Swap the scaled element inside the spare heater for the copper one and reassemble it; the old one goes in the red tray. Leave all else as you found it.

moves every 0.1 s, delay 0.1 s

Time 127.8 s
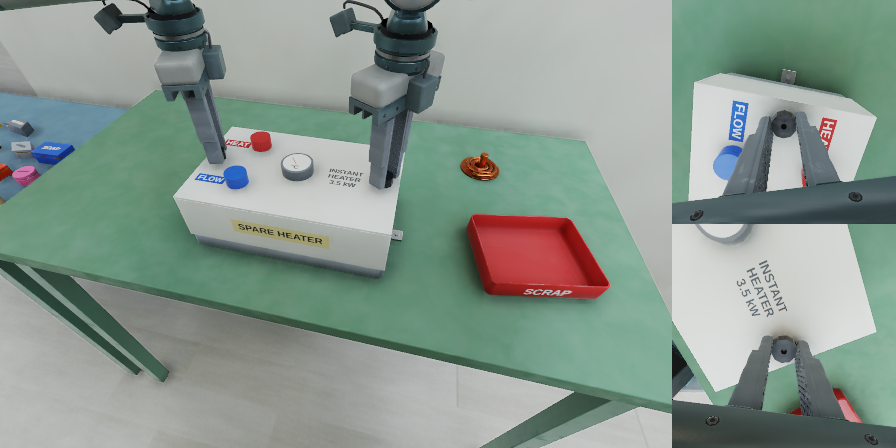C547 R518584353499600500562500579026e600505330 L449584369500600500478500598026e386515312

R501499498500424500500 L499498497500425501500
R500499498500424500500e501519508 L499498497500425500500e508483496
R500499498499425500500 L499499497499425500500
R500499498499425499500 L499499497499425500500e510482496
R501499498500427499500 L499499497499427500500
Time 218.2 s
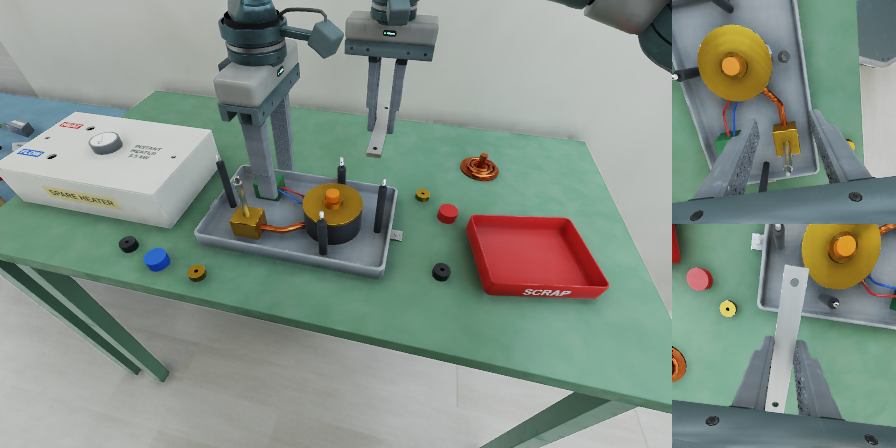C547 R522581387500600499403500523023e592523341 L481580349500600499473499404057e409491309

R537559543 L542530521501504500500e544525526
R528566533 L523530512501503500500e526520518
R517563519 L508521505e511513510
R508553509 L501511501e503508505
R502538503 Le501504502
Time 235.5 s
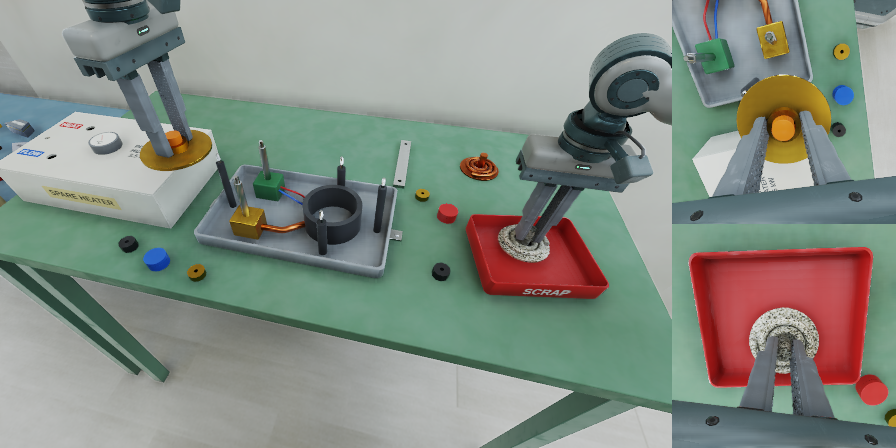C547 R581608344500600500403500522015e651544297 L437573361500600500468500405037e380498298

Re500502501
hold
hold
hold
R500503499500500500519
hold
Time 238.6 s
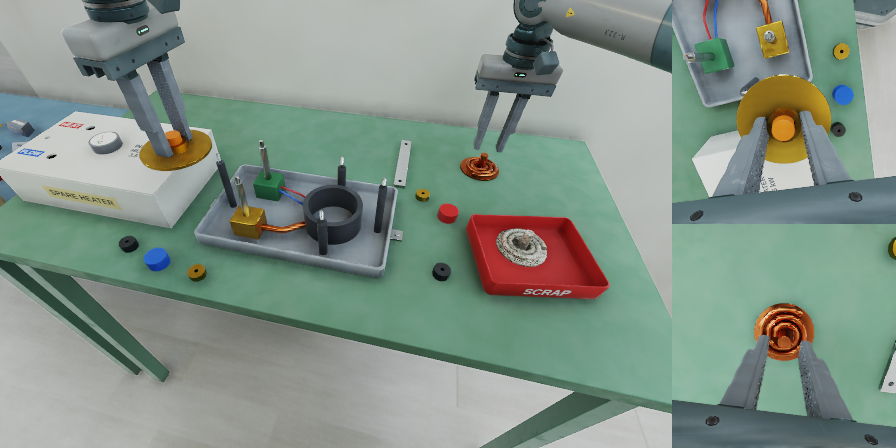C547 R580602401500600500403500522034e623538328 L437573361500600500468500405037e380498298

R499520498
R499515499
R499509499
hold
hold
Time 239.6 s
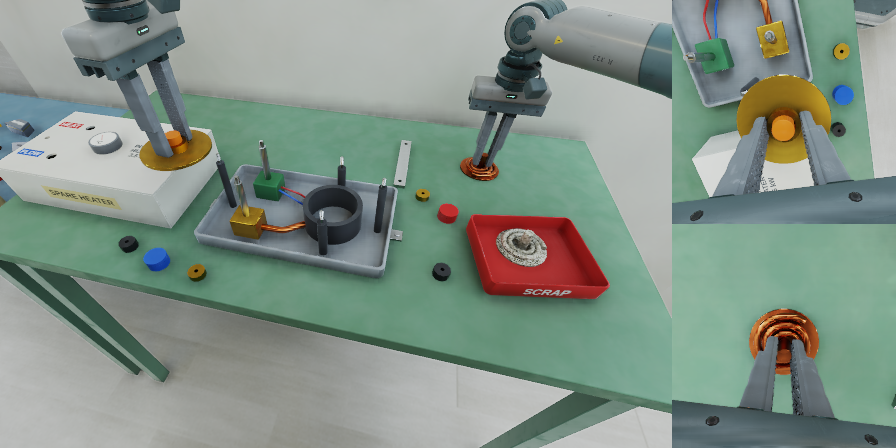C547 R579611401500600500403500522015e624542328 L437573361500600500468500405037e380498298

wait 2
R498489498
R494479496
R480465489
R464457480e490478504
R449453473e485476507
R440454468e481475509
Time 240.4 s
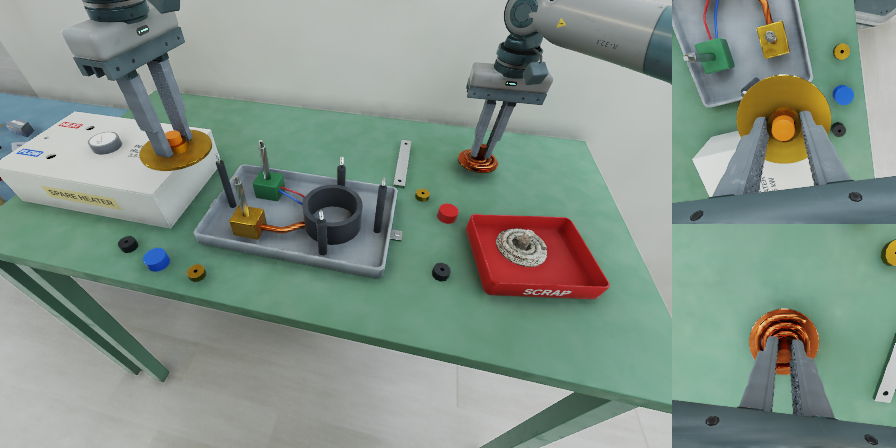C547 R574602398500600500403500522015e623538328 L437573361500600500468500405037e380498297

R436457465e477476511
R434459464e472475513
R433461464e468475514
R432462463e465475514
R432463463e462475514
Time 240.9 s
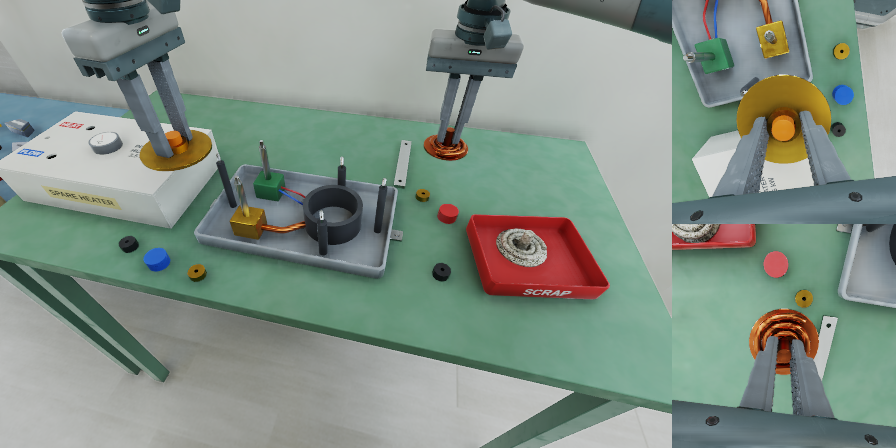C547 R549585385500600500403500522015e614528332 L437573361500600500468500405037e380498298

R432464463e458474514
R432464463e454474513
R433464463e451473512
R435466465e450473509
R440469467
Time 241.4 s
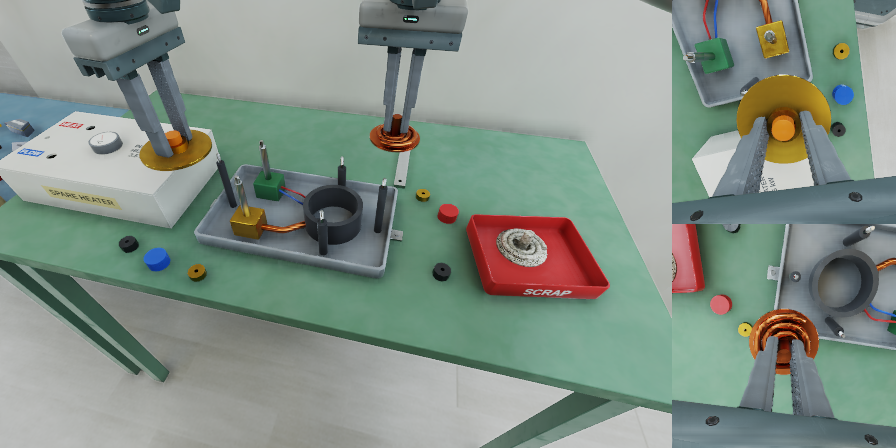C547 R521571370500600500403500523015e598516337 L437573361500600500468500405037e380498298

R450484472
R462502478
R474530485
R483553490
R490568493e495533514
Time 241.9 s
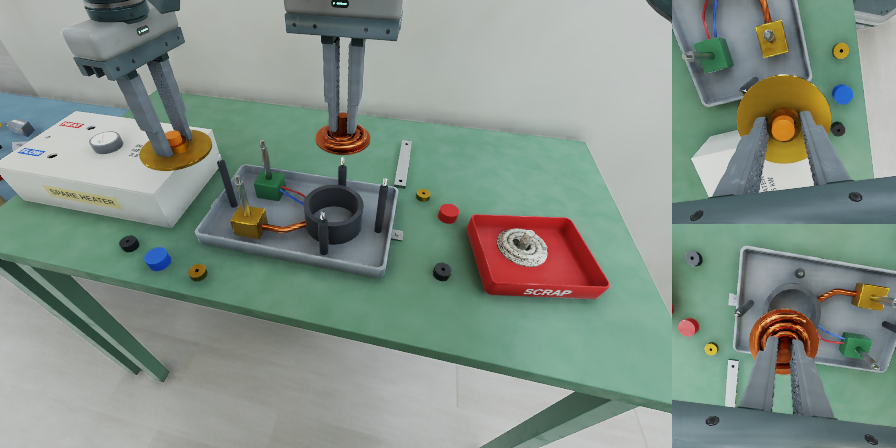C547 R501567360500600500403500522015e583511340 L437573361500600500468500405037e380498298

R495570495
R498559497
R499543498
R500524499
hold
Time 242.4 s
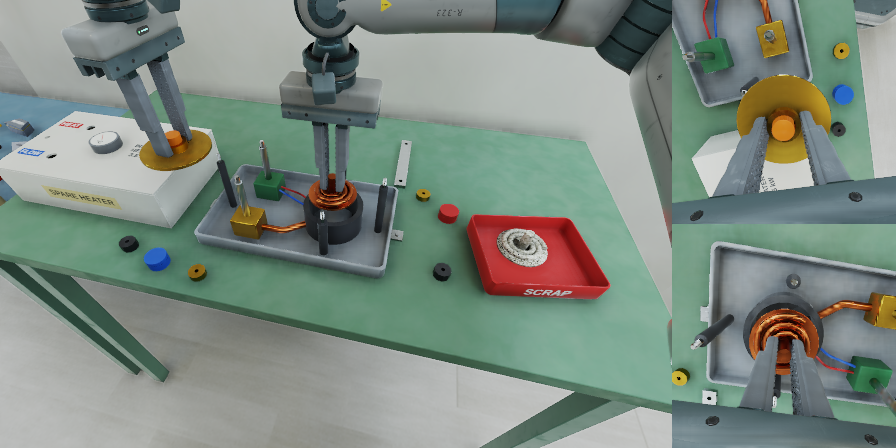C547 R498593358500600500403500522015e582523344 L437573361500600500468500405037e380498298

hold
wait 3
R501499499
hold
R502499499
hold
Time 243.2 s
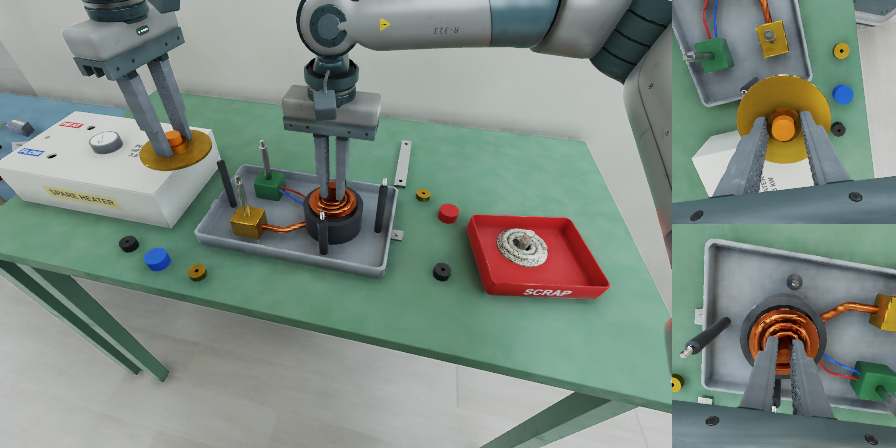C547 R498596358500600500403500522015e582525345 L437573361500600500468500405037e380498298

hold
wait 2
R500500498
R500502498
R500506498
R500510498
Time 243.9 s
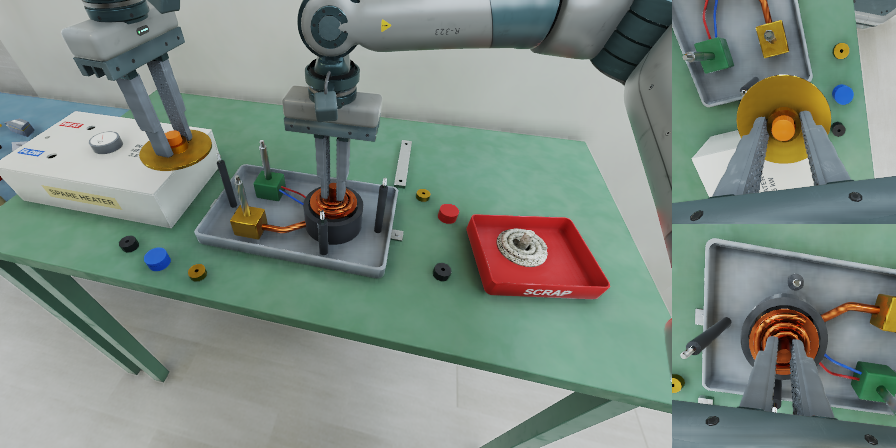C547 R498596358500600500403500522015e582526345 L437573361500600500468500405037e380498298

R500517499
R501522499
R501523499
R501521499
R500517499
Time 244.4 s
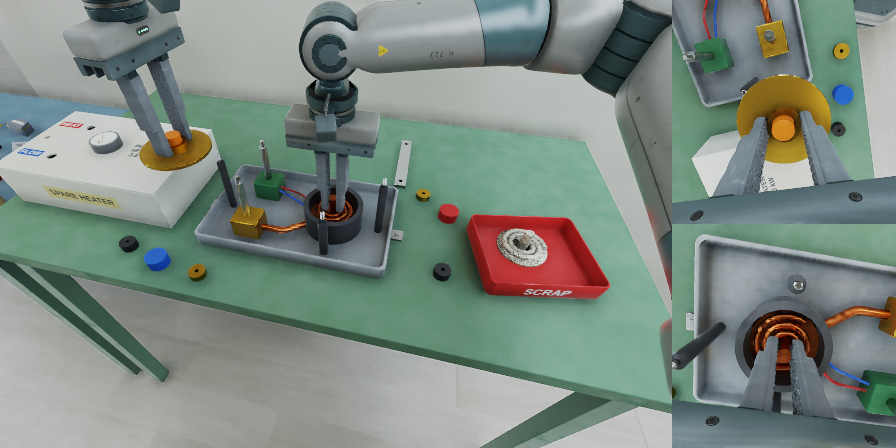C547 R498604358500600500403500522015e582530346 L437573361500600500468500405037e380498298

R500513498
R500508499
hold
R501500499
hold
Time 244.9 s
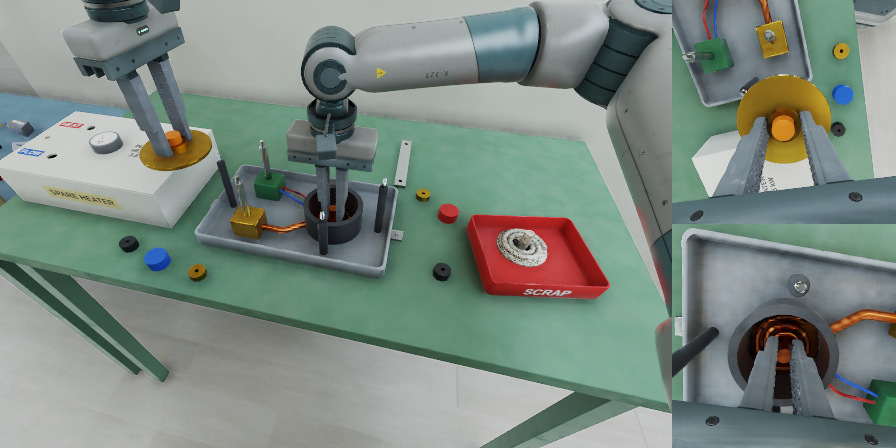C547 R498609358500600500403500522015e582533347 L437573361500600500468500405037e380498298

hold
R501501499500500500519
hold
hold
hold
R500493499 L501492499
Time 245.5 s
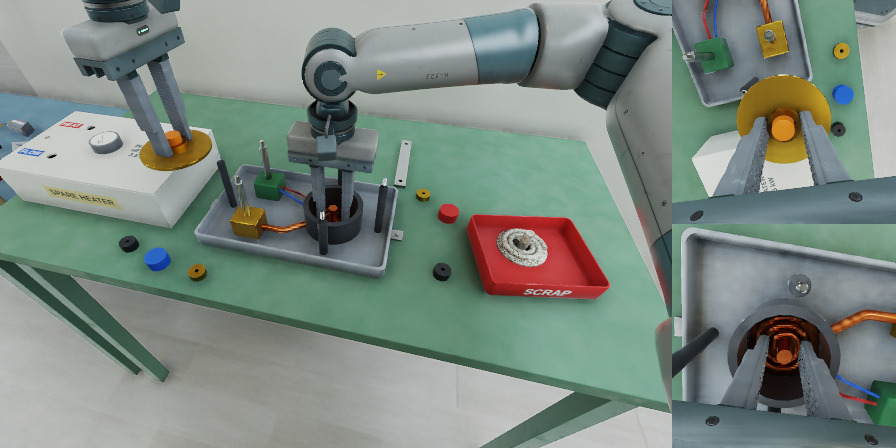C547 R498610358500600500403500522034e582534347 L437573361500600500468500405037e380498298

R500483499e499489498 L501482499
R502466500 L502465499
R504448503 L504446498e513480494
R512440511500500500512 L510431498e520473494
R523442525 L519424497e529470496
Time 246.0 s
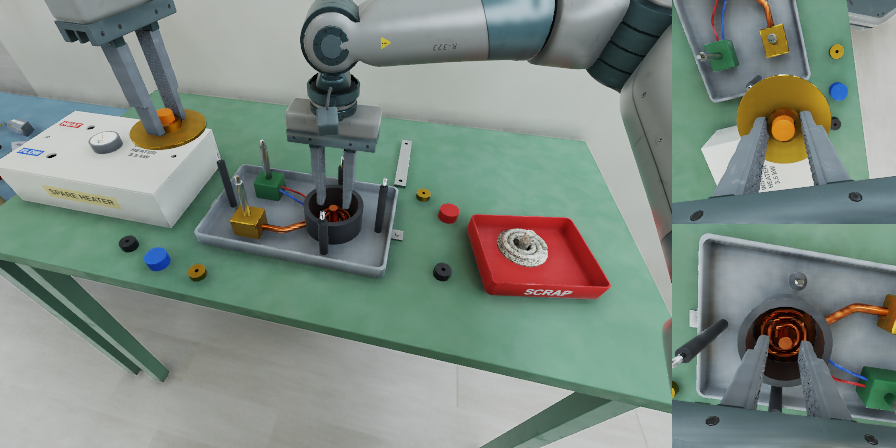C547 R499598359500600500403500522039e583528345 L438562361500600500468500405037e382495296

R535456540 L531434497e535473501
R546474553500501500500 L544454497e539479507
R552491560 L555482497e540487514
R554503563 L563511497e539495520
R554513562 L566533496e538503525
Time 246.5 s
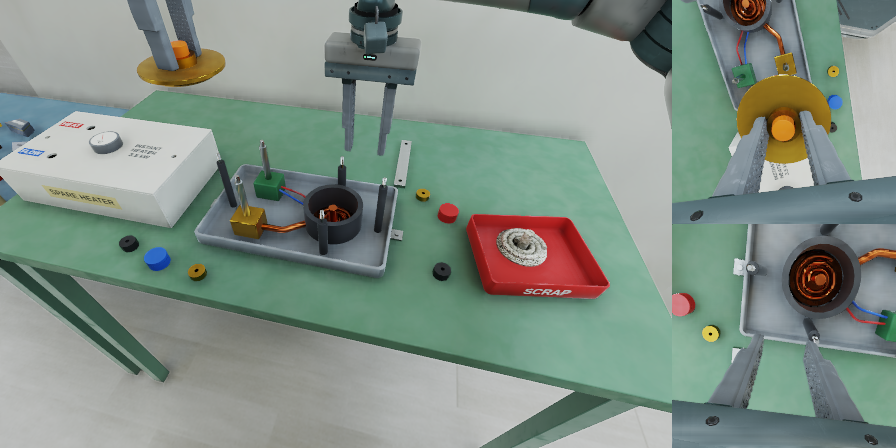C547 R514585378500600499403500523046e590522342 L453542360500600500468500405037e395484296

R553520561 L566548495e537510527
R549530557 L563555495e537515529
R542541549 L562558495e539518530
R531546536 L560560495e541520530
R519543521 L559561495e543523530
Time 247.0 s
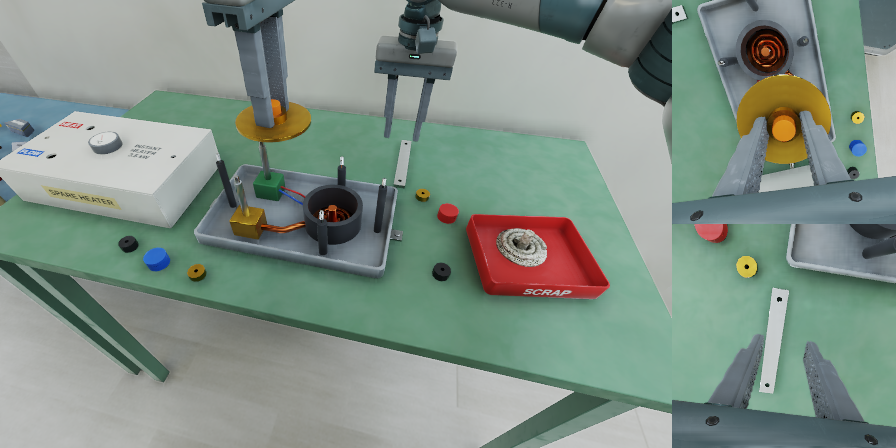C547 R534596401499600499403500523046e595531342 L480562359500600500468500405037e410487306

R509532509 L551564495e540526528
R502517503 L539568496e532530527
L524563497e522530523
L511552498e512527518
L503535499e505519512
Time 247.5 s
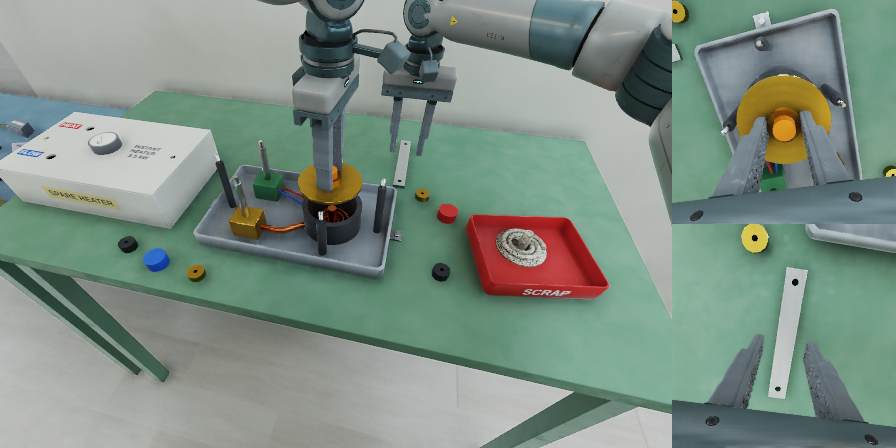C547 R537606405500600500403500523046e596537343 L497590358500600500468500405037e425496317

L500518498
hold
hold
hold
hold
hold
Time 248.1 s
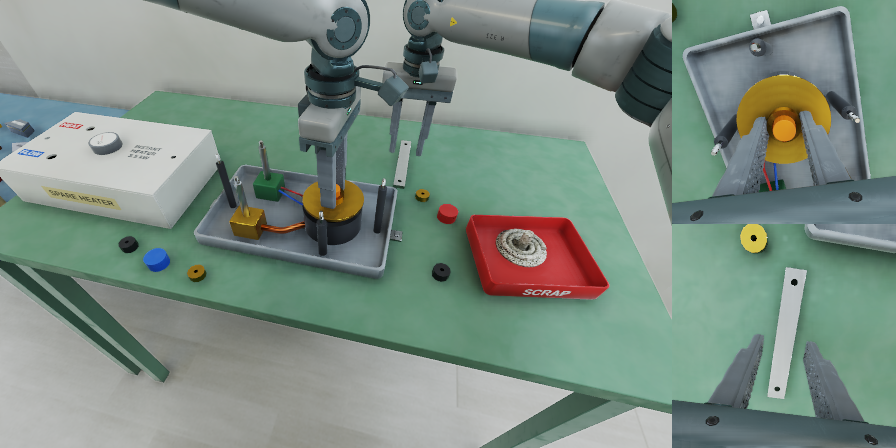C547 R537606405500600500403500523046e596537343 L498597358500600500468500405037e427501320

hold
R499498498 L498498499
R498498498
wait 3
L499498499
hold
R499499499
R499504499 L499500499
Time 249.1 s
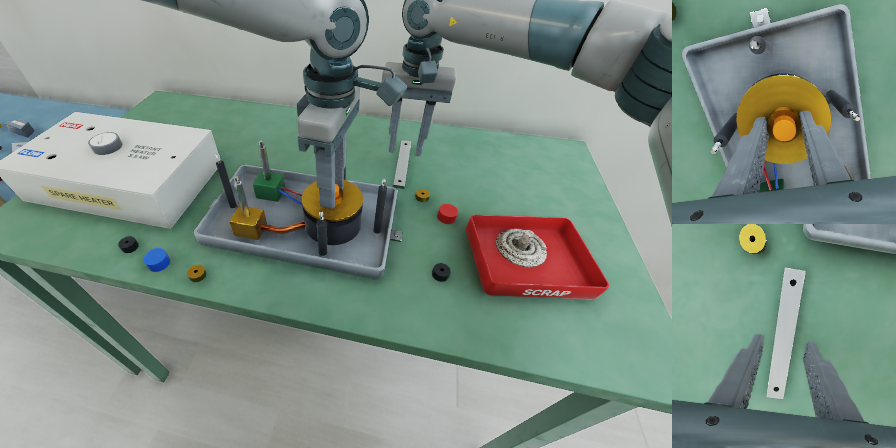C547 R537606405500600500403500523046e596537343 L498597358500600500468500405037e426501320

R499510499 L499501500
R500516499 L499504500
R500518500 L499505500
R500516499 L499507499
R500512499 L499506498
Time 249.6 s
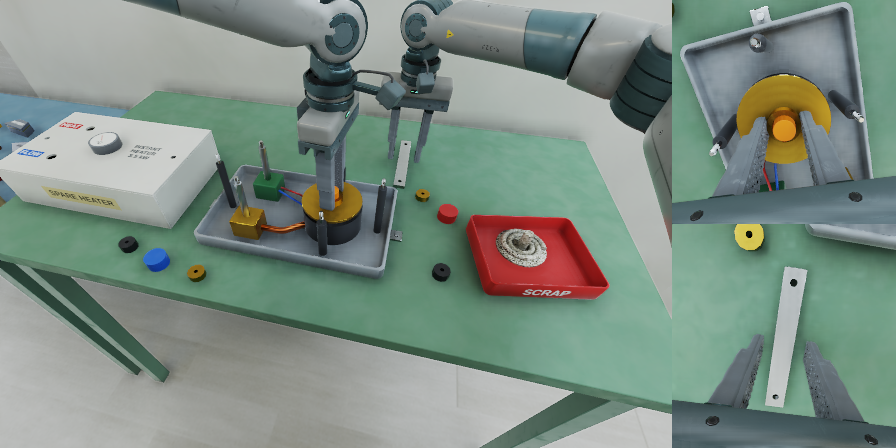C547 R537612405500600500403500523046e596540343 L497599358500600500468500405037e426502320

R499507499 L499504498
hold
hold
hold
R499499499500500500460
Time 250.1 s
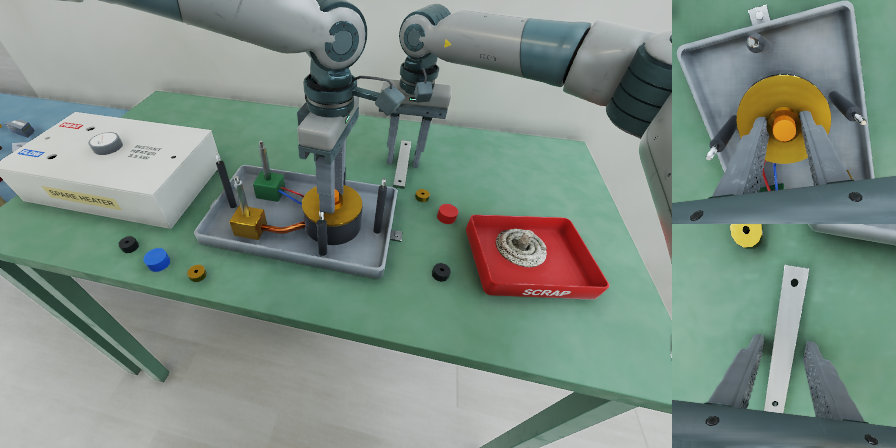C547 R537615406500600500403500523046e596542344 L497600358500600500468500405037e426503321

R499499499500500500460
R499499499500500500472
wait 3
L499501499500500500521
hold
hold
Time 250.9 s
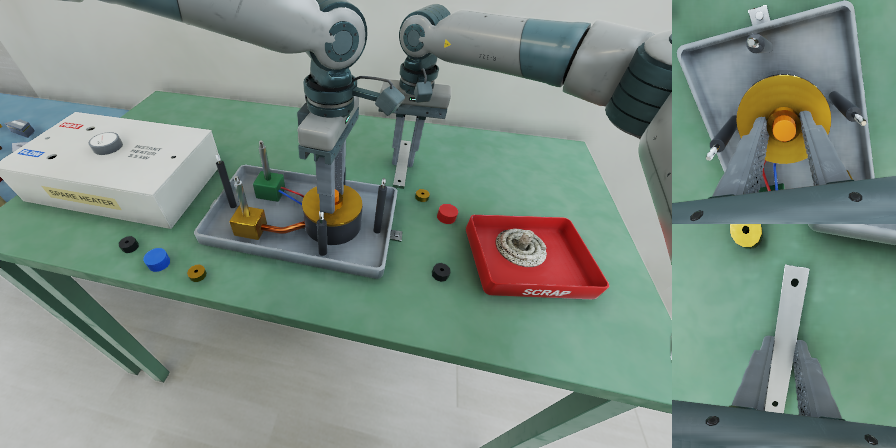C547 R537615406500600500403500523023e596542344 L497600358500600500468500405039e426503321

hold
R500493498 L500493499
R500484498 L500483499
R497466495 L496468497
R493448491 L488453493e487478485
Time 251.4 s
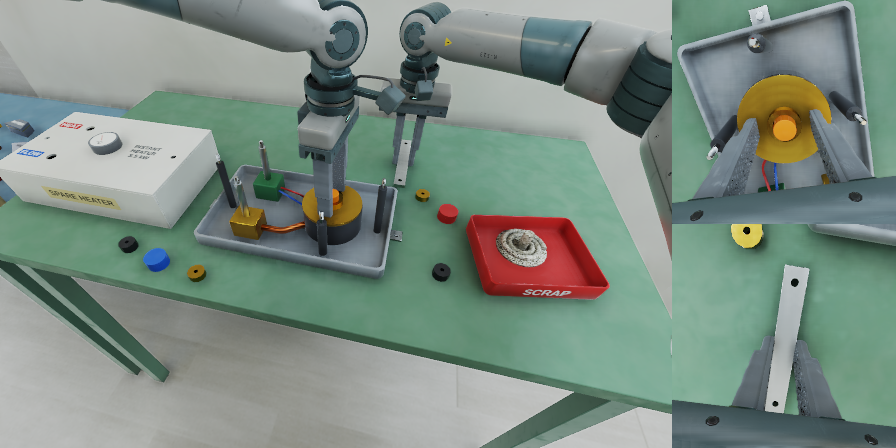C547 R537613405500600500403500523023e596541343 L498599358500600500468500405058e426502321

R485435482 L473449485500499500488
R475431471 L454454475500497500500
R465437459 L439467467500495500500
R458446450e488467496 L429480462500494500500e433483464
R453457443e485470497 L425493460500493500500e431490461
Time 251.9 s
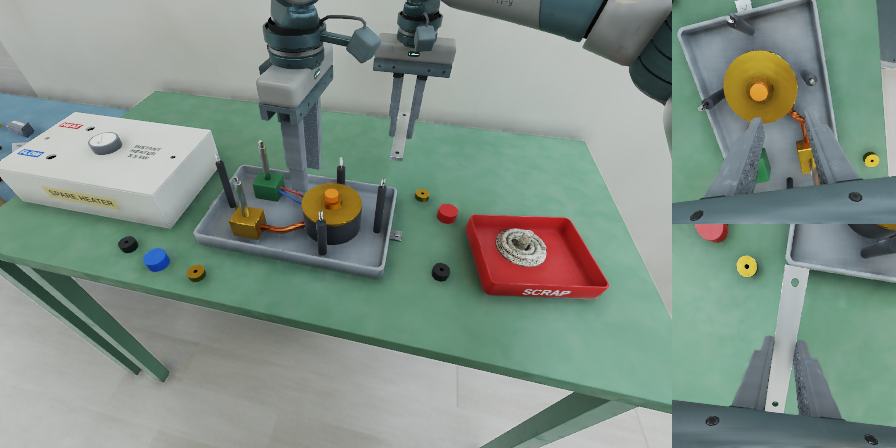C547 R530590398500600501403500523023e595529342 L485581352500600500470500405046e413491311

R450466439e482473498 L424502459499492500500e431496460
R448476436 L426514460499492500500e433505462
R447484435 L429527462499492500500e438513466
R450497439 L439543467499493501500
R456513447 L454556475499494501500
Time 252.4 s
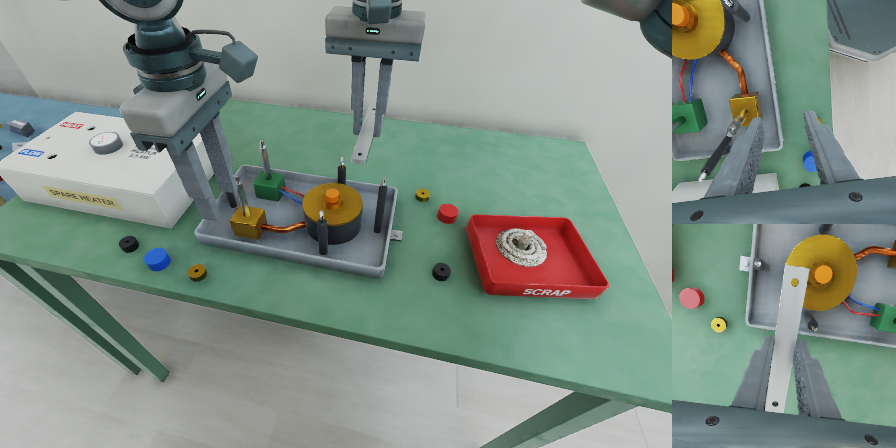C547 R510576374500600501403500523023e588517341 L455583336501600501480501402046e385490295

R468526460 L471558483499495501500
R482532476 L486551491500496500500
R492527489 L495535495
R498516495 L499518497
R500507497
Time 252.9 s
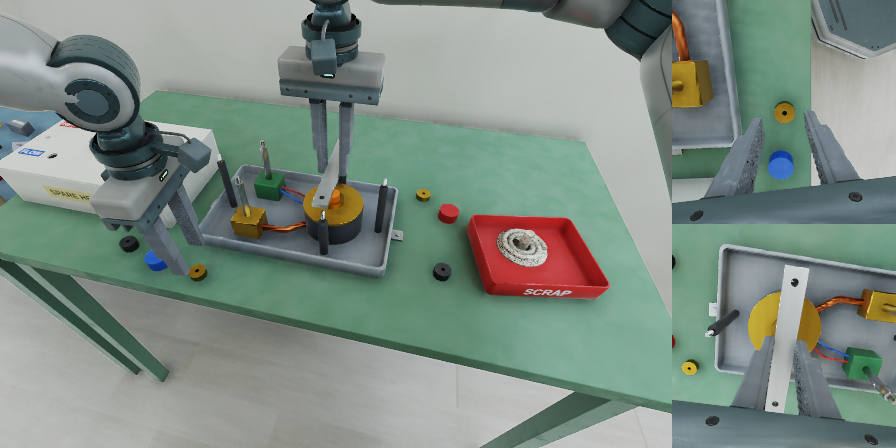C547 R498584359500600500403500523023e582519343 L443604329501600500487500401046e374500294

hold
hold
hold
hold
hold
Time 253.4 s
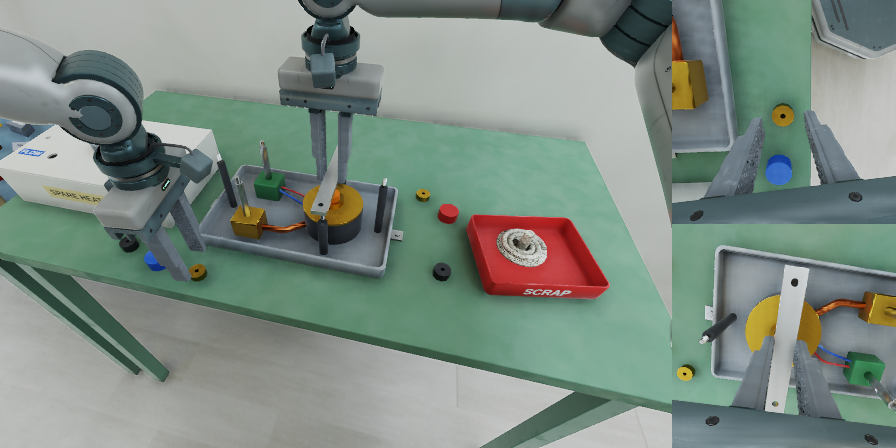C547 R498587358500600500403500523023e581520344 L442606329501600500488500401046e374501294

R501499500 L502499500
R502499500
L502500500
hold
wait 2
R500500498 L501504499
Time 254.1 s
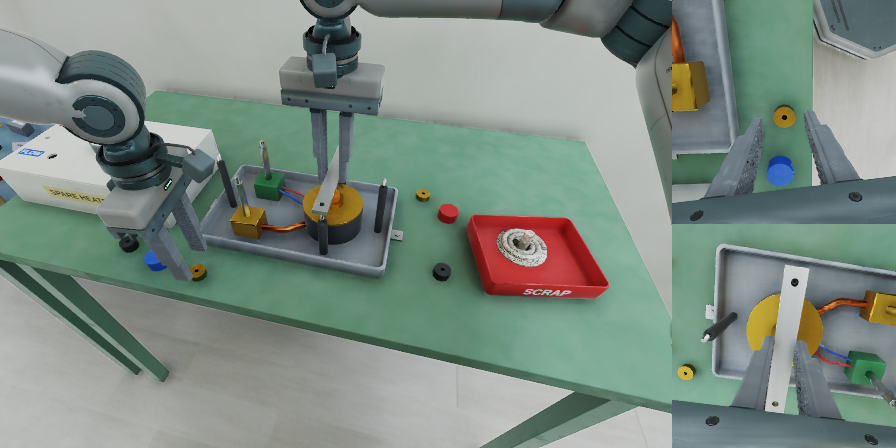C547 R498587359500600500403500523023e582521344 L443606329501600500488500401046e375501295

R500502498 L501510499
R500506498 L501516499
R501510499 L500518499e505508510
R501512499 L500516498
R501513499500501500500 L500512499500500501500
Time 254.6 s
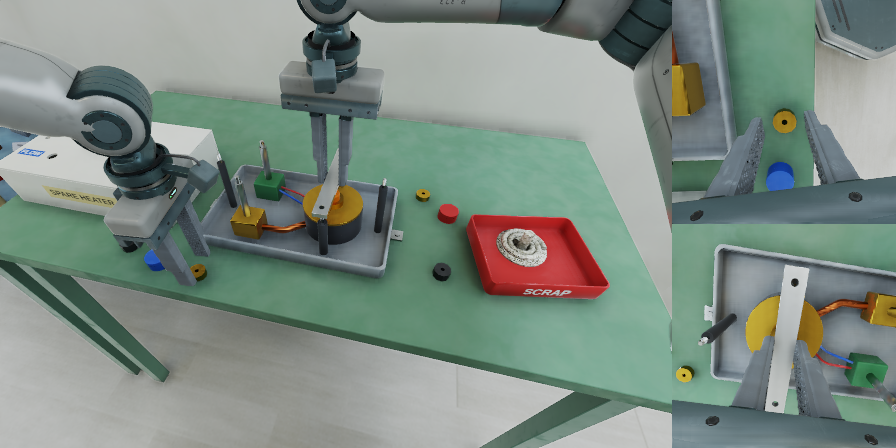C547 R498588358500600500403500523023e582522344 L443610329501600500488500401046e375503297

R500513499
R500512499 L500503499
R500508499 L500501499
hold
hold
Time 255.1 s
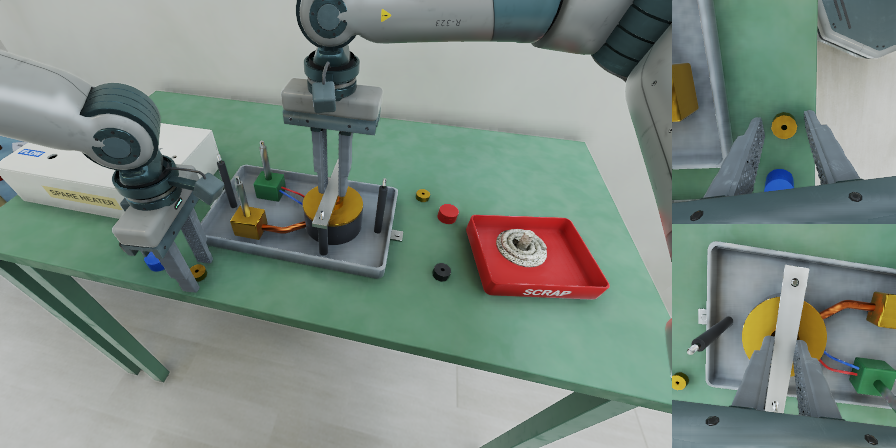C547 R498594358500600500403500524023e582525345 L443614329500600500488500401046e376504298

L501499499500500500460
R501501499 L500499499500500500460
L500499500500500500472
hold
hold
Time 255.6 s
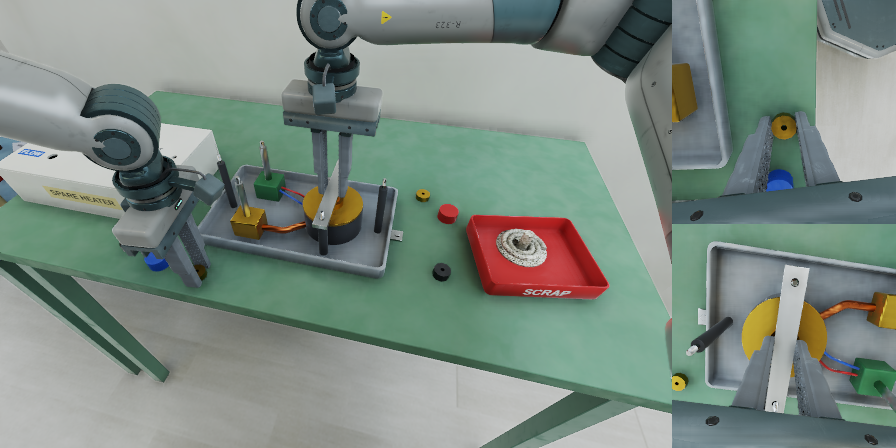C547 R498594358500600500403500524023e582525345 L443614329500600500488500401026e376504299

L501499499
hold
hold
R501501499500500500523
hold
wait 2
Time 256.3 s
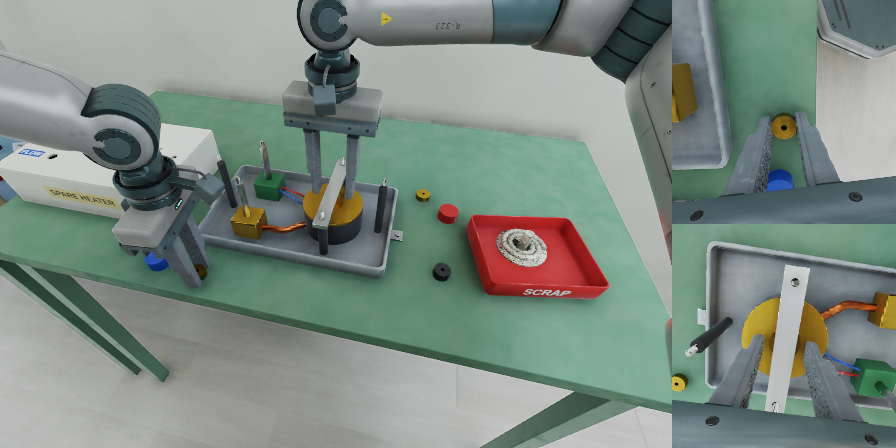C547 R498595358500600500403500524046e582525345 L443614329500600500488500401026e376504299

R500493499 L501494499
R500483499501499500500e498489497 L502485499
R505470501501496500500 L511473502
R514458504501490500500 L526462505500499500500
R530458510500483500500 L543455509
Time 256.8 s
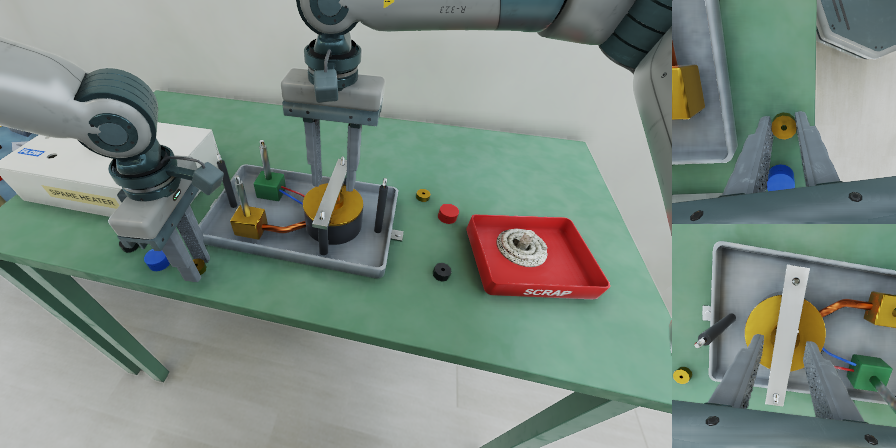C547 R499589359500600501402500521046e582522344 L445609330500600500488500401026e377502297

R549470518500475500500 L557455511500499500500e547474516
R564488524499468500500 L566457514500499500500e555475519
R573502528499463500500 L571461515500498500500e560478521
R575516528500461500500 L572463515e562483520
R572527528500460500500 L572465514500498499500e562486518
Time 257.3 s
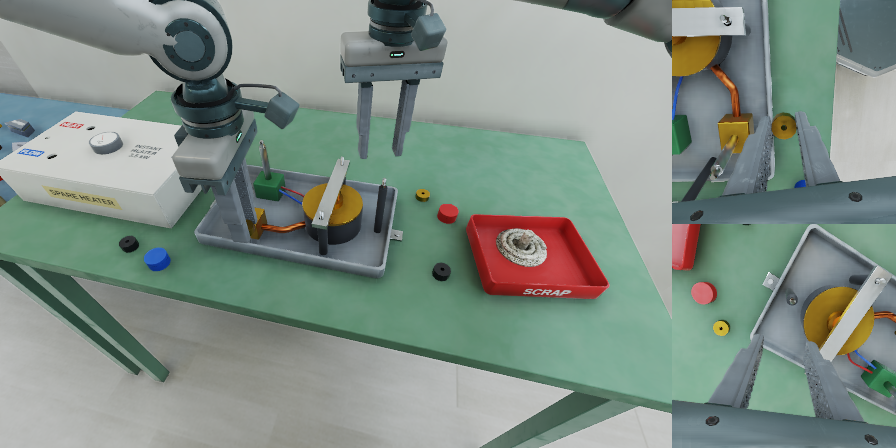C547 R520581367499600500402499482046e597522339 L468591335499600500490500401026e395491303

R563540523501461499500 L566470513
R549552518501464499500 L557479511500498499500
R532555512501470499500e522532493 L542493508
R517548506500477499500 L524507504
R506533502500485499500 L510513501
